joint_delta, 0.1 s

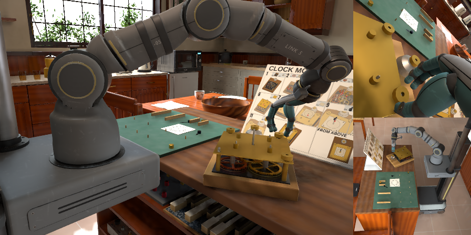R joints 33 56 0 57 36 82 -118, 526 -184 107, 1 2 -100, 26 96 2, 32, tips 12 17 105, 20 61 106, 6 62 105. Torso joints 594. Base. Camera -145 -499 323, 65 71 -26, 74 -67 1

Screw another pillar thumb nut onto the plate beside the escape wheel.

R499527503467488521480501t500500500i500500500m500501500 B500500500
